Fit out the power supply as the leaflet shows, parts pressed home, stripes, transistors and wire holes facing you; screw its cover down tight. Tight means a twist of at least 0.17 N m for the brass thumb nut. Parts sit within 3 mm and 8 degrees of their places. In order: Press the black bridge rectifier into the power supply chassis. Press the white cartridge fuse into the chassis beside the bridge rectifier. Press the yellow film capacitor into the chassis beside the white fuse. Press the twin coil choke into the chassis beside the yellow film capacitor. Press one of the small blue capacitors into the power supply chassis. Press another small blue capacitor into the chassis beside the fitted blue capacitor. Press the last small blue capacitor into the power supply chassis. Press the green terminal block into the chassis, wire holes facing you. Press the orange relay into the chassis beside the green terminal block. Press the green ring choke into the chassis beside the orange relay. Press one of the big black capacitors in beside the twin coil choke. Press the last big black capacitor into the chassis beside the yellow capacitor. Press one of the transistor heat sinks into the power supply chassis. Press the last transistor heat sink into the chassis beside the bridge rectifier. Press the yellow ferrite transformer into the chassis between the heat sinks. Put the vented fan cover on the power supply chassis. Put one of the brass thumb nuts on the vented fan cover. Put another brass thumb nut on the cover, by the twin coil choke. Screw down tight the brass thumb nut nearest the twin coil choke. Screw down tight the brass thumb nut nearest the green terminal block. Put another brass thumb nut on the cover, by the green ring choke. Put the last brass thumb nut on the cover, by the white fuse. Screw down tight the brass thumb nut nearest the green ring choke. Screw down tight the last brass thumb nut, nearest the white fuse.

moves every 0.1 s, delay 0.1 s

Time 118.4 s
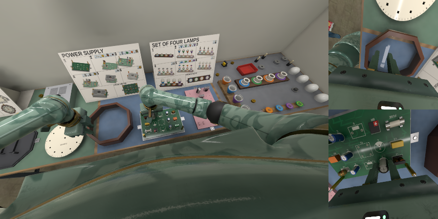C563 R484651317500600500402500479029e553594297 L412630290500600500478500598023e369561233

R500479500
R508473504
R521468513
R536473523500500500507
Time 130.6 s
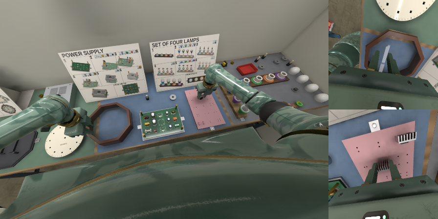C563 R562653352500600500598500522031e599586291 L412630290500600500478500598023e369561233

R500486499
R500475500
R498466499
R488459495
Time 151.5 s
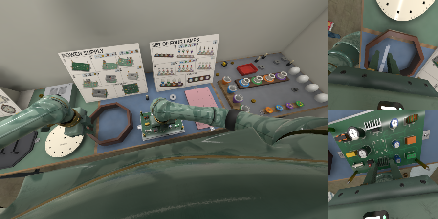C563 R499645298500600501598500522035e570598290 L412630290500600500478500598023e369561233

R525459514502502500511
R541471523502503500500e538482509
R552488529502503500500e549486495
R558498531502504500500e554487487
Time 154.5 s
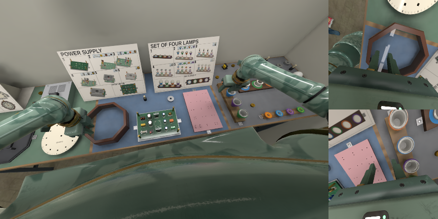C563 R589631349500598518600500500046e626563279 L412631290500600500478500598023e370561233

B505449531
B506444533
B506442534
B506441535
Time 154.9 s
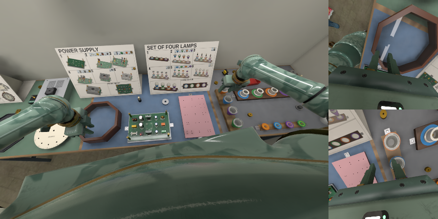C563 R589631349500598518600500500046e626563279 L412631290500600500478500598023e370561233

B506441535
R500499500 B506443534
B506445532
B505450530
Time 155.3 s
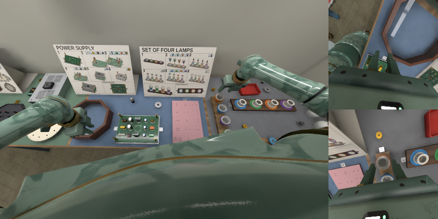C563 R589631349500598518600500500046e625563279 L412630290500600500478500598023e369561233

B505456527
B504461524
B503468519
B502475514
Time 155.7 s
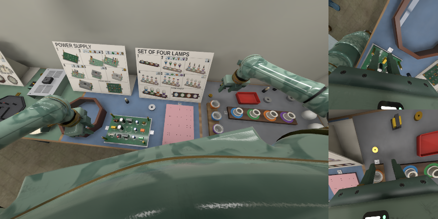C563 R589631349500598517600500500046e625563279 L412630290500600500478500598023e369561233

B501483509
B501492504
hold
hold
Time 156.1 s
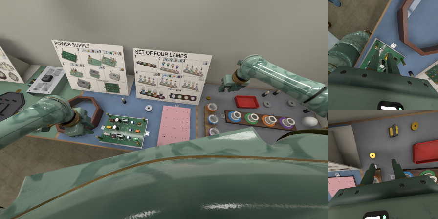C563 R589631349500598517600500500046e625563279 L412630290499600500478500598023e369561233

hold
hold
hold
hold
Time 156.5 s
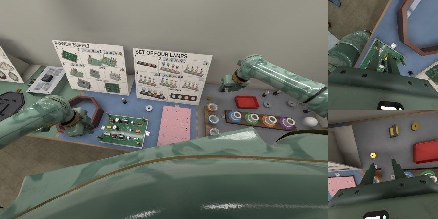C563 R589631349500598518600500500046e625563279 L412630290500600500478500598023e369561233

R505502508
R513506519
R522511534
R527514544
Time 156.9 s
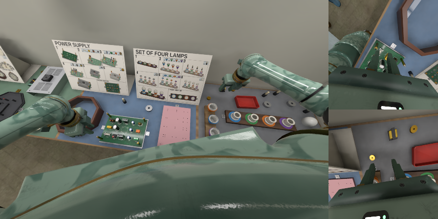C563 R591632353500598517600500500046e624565280 L412631290500600500478500598023e369561233

R527520543
R522524535
R513524520501500500500
R505519508
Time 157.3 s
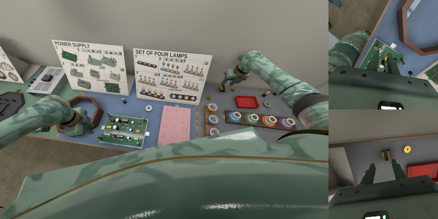C563 R601641369500599516600500501046e613572290 L412631290500600500478500598023e369561233

R502512501
hold
hold
hold
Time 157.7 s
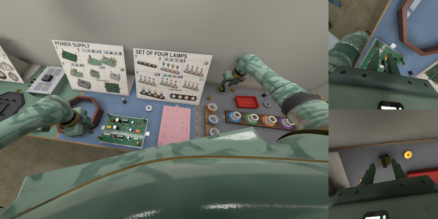C563 R603646371499599517600500501046e610575292 L412631290500600500478500598023e369561233

R500504500
R501510500
R501517500
R501519500
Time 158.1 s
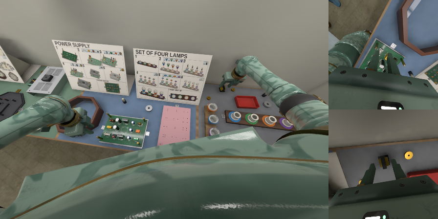C563 R603649371500598517600500501046e609576292 L412631290500600500478500598023e369561233

R501516500
R500512500
hold
hold
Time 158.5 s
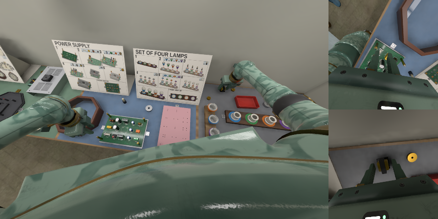C563 R603655372500598517600500501046e605578293 L412631290500600500478500598023e369561233

hold
R500500500500500500472
hold
hold
hold
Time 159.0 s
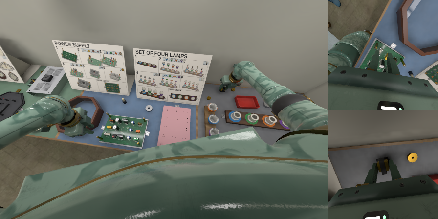C563 R603655372500598517600500501027e605578294 L412631290500600500478500598023e369561233

hold
hold
R500488499 L490500499500498500540
R500474499 L477500498500497500540
R501456500 L460499497500494500540
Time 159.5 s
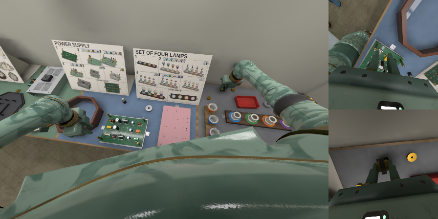C563 R603652371500598518600500501027e606578293 L409631290500600499477500597037e369560232

R500445497 L448499497500492500513
R498451480 L439499496501491500500
R495467459 L436499496501491500500
R493484443 L436499495501491500500
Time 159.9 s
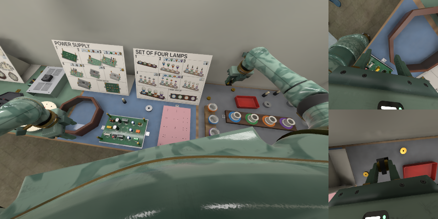C563 R603634366500598518600500500027e616570288 L387631289500600500466500594066e366552225

R492494436499500500500 L436499496500490500500
R490499433 L434499496500490500500
R487500434499499501500 L436499497501490501500
R474500442499494501500 L443500496501492501500
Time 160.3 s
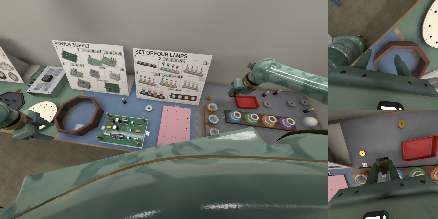C563 R599631341501598519600499500027e631553273 L360631287501600500453501588066e365547221

R459501452498489501500 L450500497500493501500
R446501468498484501500 L463500498500495500500
R438500481499482500500 L477500499500496500500
R433500487500480500500 L489499499500498501500
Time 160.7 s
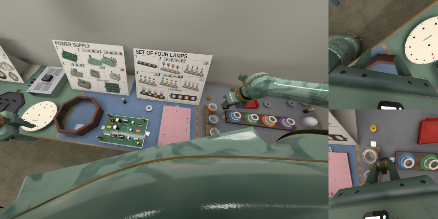C563 R582631324497599517598500518027e634545270 L341631286501600500445500584066e365548223

R432500489500479500500
R432500489500479500500
R433500489500480500500
R433500488500480501500
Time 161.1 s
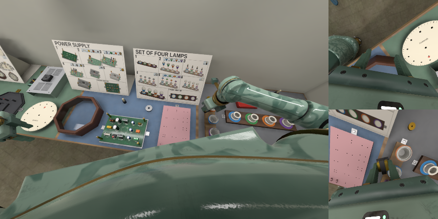C563 R554631319493599515589500546027e623571274 L340630286500600500444500583066e365549223

R434499488500480501500
R434499488500480501500 L500500500
R434500488500480500500
R433500488500480500500e441524520
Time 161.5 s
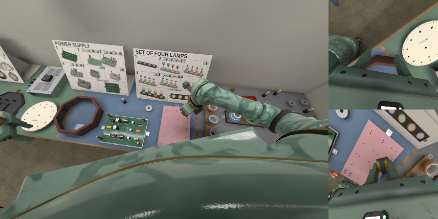C563 R526631314488598512572500569027e603587284 L340631286500600500444500583066e365549223

R433499488500479500500e439519517
R433499488500479501500e439514515
R434499488500480501500e440508513
R434499487500480501500e439504510
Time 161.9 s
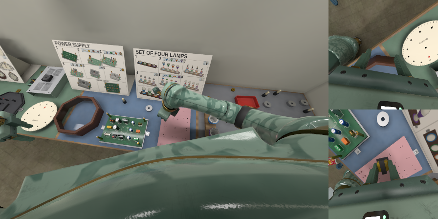C563 R498631309485599508548500588027e578595292 L340631286500600500444500583066e365549223

R436499488500480501500e441500506
R441499488500482501500e446497503
R449499490500485501500e454494500
R463499493500489501500
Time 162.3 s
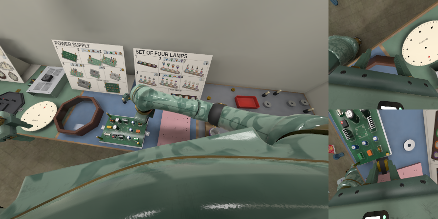C563 R472631304484599504523500597027e553595295 L340631286500600500444500583066e365549223

R476500495500493501500
R489500498500496501500
R497500500500499501500
hold
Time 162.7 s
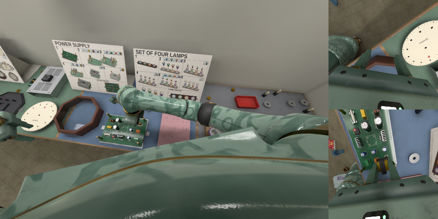C563 R463631302483599502513500599027e543593295 L340631286500600500444500583066e365549223

hold
hold
hold
B500502500
B499510501
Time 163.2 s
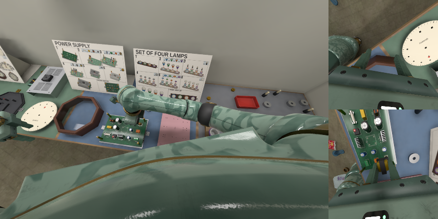C563 R463631302483598503514500599027e543594295 L340631286500600500444500583066e365549223

B499521501
B498530501
B498535501
B498534502
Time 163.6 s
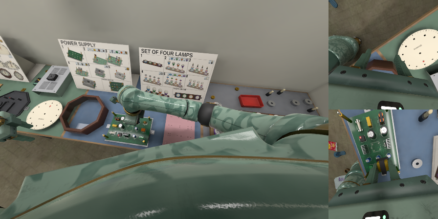C563 R463631302483598502514500599027e545594295 L340631286500600500444500583066e367549224

B498530502
B498521501
B499511500
hold
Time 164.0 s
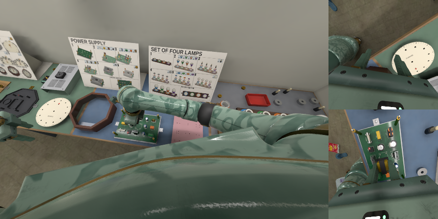C563 R463631303483598503514500599027e544594295 L340631286500600500444500583066e366549224

hold
hold
hold
R499510499
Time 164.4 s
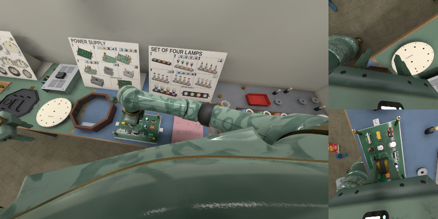C563 R463631303483598502514500599027e543594295 L340631286500600500444500583066e365549223

R500520500
R501522500
R500519500
R500511500
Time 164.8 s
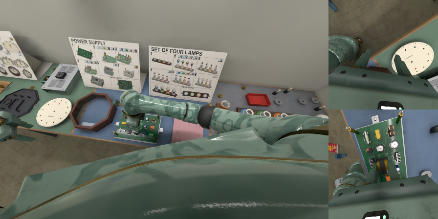C563 R463639302483598502514500599027e543595293 L340631286500600500444500583066e365549223

R500504500
hold
hold
hold
R500504499
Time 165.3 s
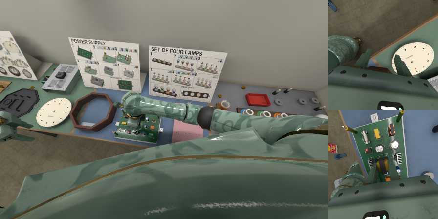C563 R463641303483598502514500599027e544596292 L340631286500600500444500583066e365549223

R500509499
R500515500
R500518500
R500518499
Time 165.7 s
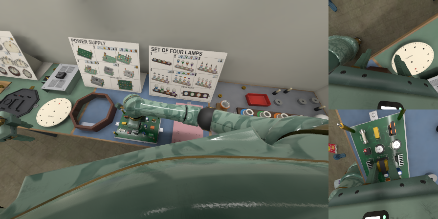C563 R463646303483598502513500599027e544596291 L340631286500600500444500583066e365549223

R500514499
R500510500
R500507500
R500506500
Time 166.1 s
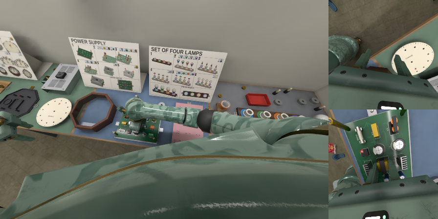C563 R463651302483598502513500599027e544597290 L340631286500600500444500583066e365549223

R501505500
R501506500
R501508500
R501505500
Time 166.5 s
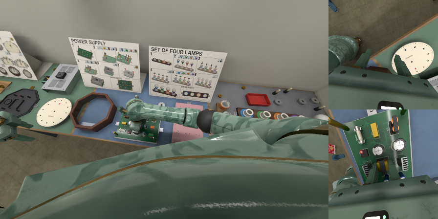C563 R462653303482598503513500599027e543597290 L340631286500600500444500583066e365549224

R501501500
hold
hold
hold
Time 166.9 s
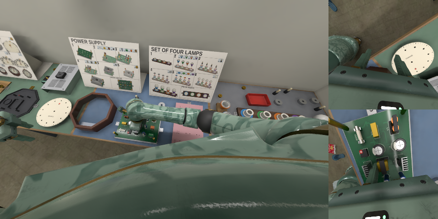C563 R463653302482598502514500599027e544597289 L340631286500600500444500583066e365549223

hold
R501500500500500500510
R501500500500500500505
hold
hold
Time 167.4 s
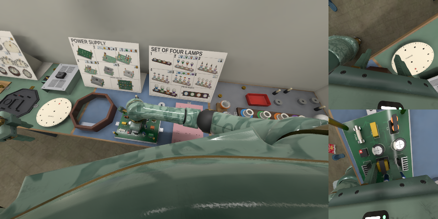C563 R463653302482598502514500599032e544598289 L340631286500600500444500583066e365549223

hold
R500499499
R500498500
R500494500
R500489500
R500482500
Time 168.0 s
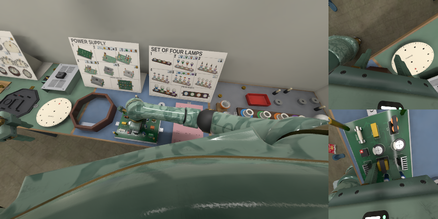C563 R463651302482598502513500599032e544597290 L340631286500600500444500583066e365549223

R503475500
R515468503500500499500
R531466507500500498509
R547478511
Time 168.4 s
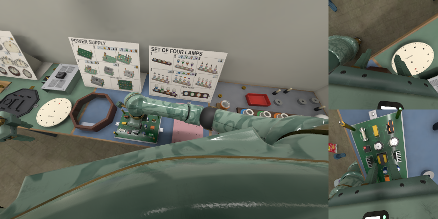C563 R467640303483598503514500599032e546596292 L340631286500600500444500583066e365549223

R559492514499500498500
R563501514499500497500
R564502514499500496500
R565502514499500496500e556492496
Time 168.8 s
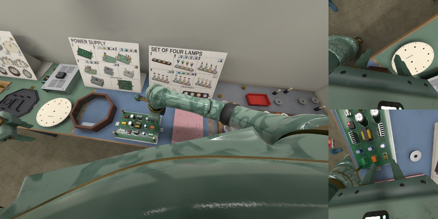C563 R490636309485599502514500599041e565595295 L340631286500600500444500583066e365549223

R564502514499500497500e554490492
R564502514500500497500e554486491
R565502514500500497500e552482489
R565501515499500497500e550479487
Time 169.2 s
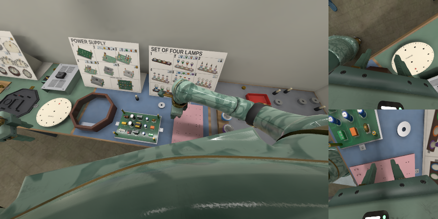C563 R516637315489599502514500599041e588591293 L340631286500600500444500583066e365549223

R563501515499500497500
R563501514500500497500
R564501514500500497500
R563501514500500497500
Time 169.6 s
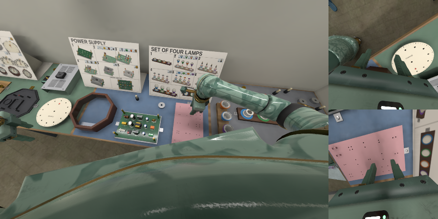C563 R543637321493600501513500599041e608581287 L340631286500600500444500583066e365549223

R563501515499500497500
R564500515499500497500
R563500515500500497500
R563501514
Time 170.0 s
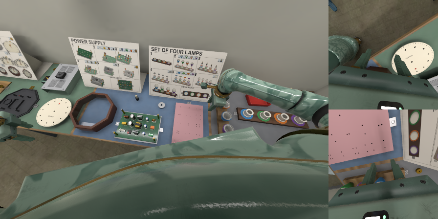C563 R569638327497600500513500599041e622568281 L340631286500600500444500583066e365549223

R561501517500500498500
R551500530500500498500
R538500544
R523501555
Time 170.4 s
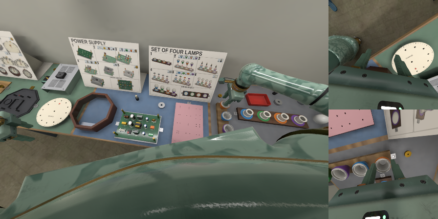C563 R592638338499600500513500599041e627560278 L340631286500600500444500583066e365549224

R512504558
R505517544
R501530524
R500531509
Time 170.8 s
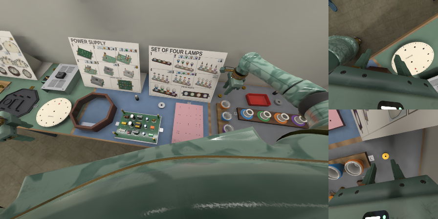C563 R597643357499600499513501599041e616569289 L340631286500600500444500583066e365549223

R499523503
R498512500
hold
hold
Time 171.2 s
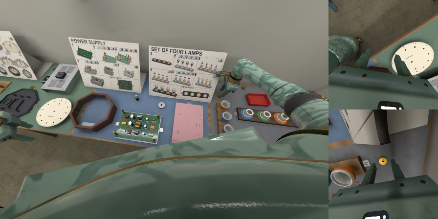C563 R597651359500600500513500599041e611574291 L340631286500600500444500583066e365549223

R500500500
hold
R500501500
R500504499
R501508498
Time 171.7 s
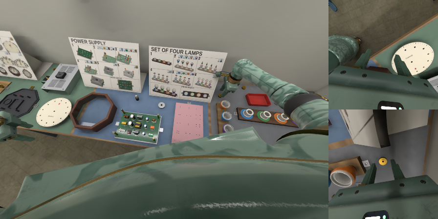C563 R597651359500600500513500599041e611574291 L340631286500600500444500583066e365549223

R501512499
R501515499500501499500
R501514499
R500509500500500500500
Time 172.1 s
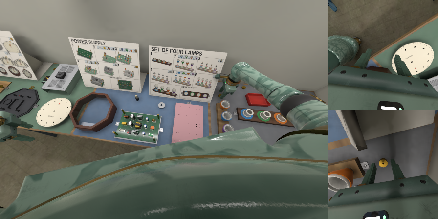C563 R597656359500600500513500599041e609576292 L340631286500600500444500583066e365549223

R500504500
R500501500
hold
R500500500500500500472
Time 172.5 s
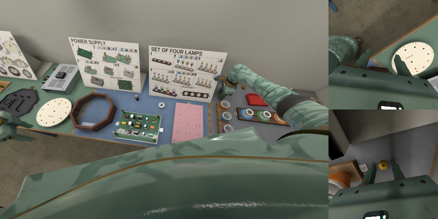C563 R597659358500600500513500599041e607577292 L340631286500600500444500583066e365549223

hold
hold
hold
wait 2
R500488499
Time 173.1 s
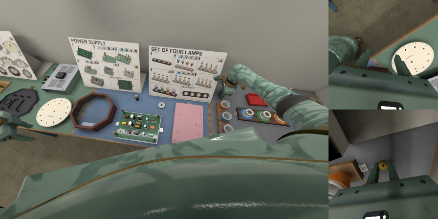C563 R597659359500600500513500599024e607577292 L340631286500600500444500583066e365549223

R500474499
R501456500
R500446498
R495447491
